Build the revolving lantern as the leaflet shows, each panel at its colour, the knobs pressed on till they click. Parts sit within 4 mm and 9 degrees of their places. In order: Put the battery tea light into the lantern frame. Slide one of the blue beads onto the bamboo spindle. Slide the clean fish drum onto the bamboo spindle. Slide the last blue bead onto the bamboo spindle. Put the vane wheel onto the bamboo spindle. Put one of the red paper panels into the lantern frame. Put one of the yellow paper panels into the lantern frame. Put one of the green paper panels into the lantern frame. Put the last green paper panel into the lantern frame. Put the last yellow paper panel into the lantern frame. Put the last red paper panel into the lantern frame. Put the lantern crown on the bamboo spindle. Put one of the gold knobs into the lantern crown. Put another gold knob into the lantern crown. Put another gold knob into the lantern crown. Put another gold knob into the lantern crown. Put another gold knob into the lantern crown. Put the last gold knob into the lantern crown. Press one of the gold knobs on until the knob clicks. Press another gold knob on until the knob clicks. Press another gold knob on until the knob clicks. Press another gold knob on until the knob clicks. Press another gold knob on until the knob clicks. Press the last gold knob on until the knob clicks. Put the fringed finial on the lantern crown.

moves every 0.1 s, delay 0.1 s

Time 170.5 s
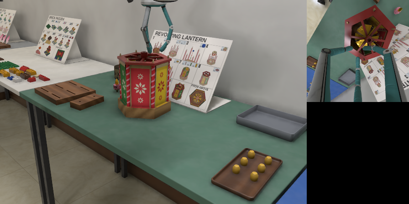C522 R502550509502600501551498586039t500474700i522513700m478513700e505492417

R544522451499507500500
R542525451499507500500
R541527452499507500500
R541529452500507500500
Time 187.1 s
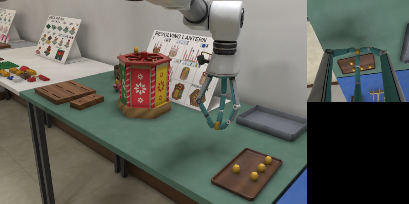C522 R545588438501600500599499512016t500484699i512506699m488506699e490489367

R453467545500491501500
R452467545500491500500
R452467545500492500500
R452468545500492500500e512507522
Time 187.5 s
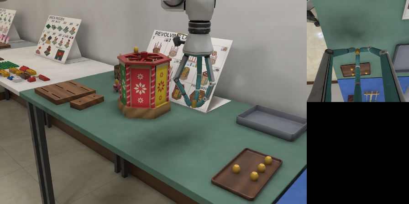C522 R530577453501600500597499522016t500484699i512506699m488506699e491489370

R453468545500492501500i494498498m505498499
R453468545500491501500
R453467545500491501500
R453467545500491500500
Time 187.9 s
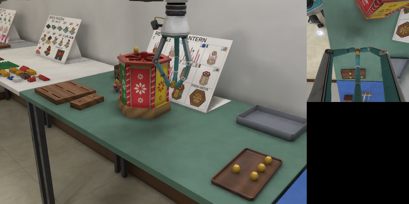C522 R517568467501600500595500530016t500484699i511507699m488506699e496491377

R452468545500492500500
R453470546500492500500
R453471547500492501500
R453475549500491501500
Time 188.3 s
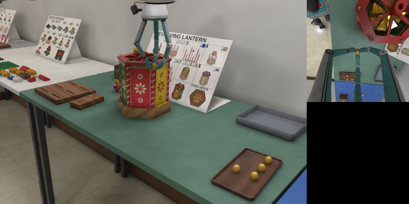C522 R500557484501600500592499540016t500484699i511507699m488506699e501492391

R453479551500491501500e510498559
R454483553500491500500
R455487555500492500500
R456491554501492500500
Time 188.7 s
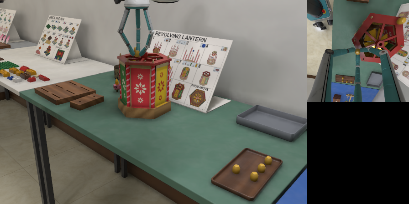C522 R486550501500600499587500549016t500484699i511507699m488506699e505492411

R458496552501492500500
R464499544501493500500
R472503532
R482504520500497501500
